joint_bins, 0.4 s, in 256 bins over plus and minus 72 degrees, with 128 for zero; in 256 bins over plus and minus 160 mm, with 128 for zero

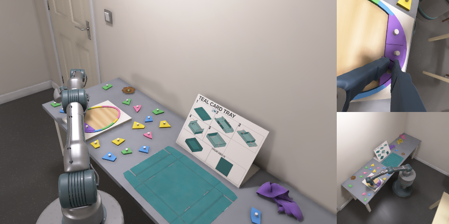R joints -37 65 41 6 100 -28, 532 416 798, -41 -18 -90, -84 46 29, 10. Torso joints 21. Base. Camera -461 -522 1768, 76 29 -57, 39 -92 5

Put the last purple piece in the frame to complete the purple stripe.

127 127 131 128 126 128 18 128 128 128 128
